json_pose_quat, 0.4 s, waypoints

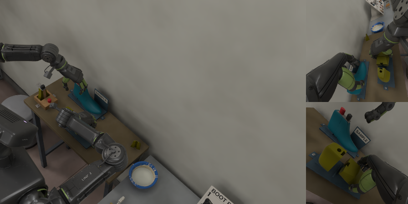R 412 112 58, 3 -6 -100, 98 20 1, 61, tips 15 8 125, 22 83 125, 4 84 126, -12 80 122, -28 80 109. L 441 239 192, 0 -1 -100, -71 71 0, 50, tips 15 -14 124, 24 -79 125, 6 -80 125, -10 -40 66, -22 -39 60. Camera -80 -638 1419, 50 39 -77, 76 -63 17
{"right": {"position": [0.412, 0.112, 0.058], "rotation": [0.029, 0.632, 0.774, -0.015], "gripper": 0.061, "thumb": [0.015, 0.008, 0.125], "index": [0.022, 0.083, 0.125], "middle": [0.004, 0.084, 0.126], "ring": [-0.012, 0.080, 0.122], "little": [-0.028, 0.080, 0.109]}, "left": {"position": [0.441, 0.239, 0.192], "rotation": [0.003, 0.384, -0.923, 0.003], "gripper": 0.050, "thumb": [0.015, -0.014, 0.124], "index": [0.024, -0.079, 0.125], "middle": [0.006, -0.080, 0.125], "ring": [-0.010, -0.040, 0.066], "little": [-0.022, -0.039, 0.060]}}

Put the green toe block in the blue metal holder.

{"right": {"position": [0.405, 0.116, 0.047], "rotation": [0.028, 0.636, 0.771, -0.015], "gripper": 0.046, "thumb": [0.015, 0.037, 0.120], "index": [0.020, 0.067, 0.123], "middle": [0.004, 0.075, 0.124], "ring": [-0.012, 0.076, 0.121], "little": [-0.028, 0.079, 0.109]}, "left": {"little": [-0.021, -0.039, 0.060]}}
